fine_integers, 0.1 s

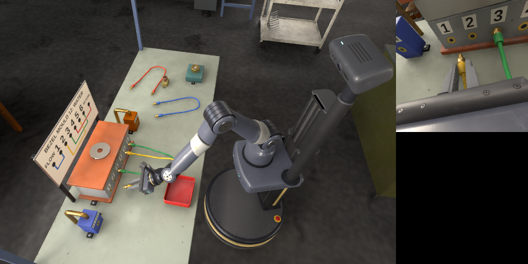R 705 98 907, 84 -11 -54, -13 -99 -1, 15. Base. Camera 523 639 1975, -13 -60 -79, -99 16 4
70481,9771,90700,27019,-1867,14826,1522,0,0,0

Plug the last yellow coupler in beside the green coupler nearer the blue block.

71280,8168,90622,25758,-3436,15265,0,-12,0,-1
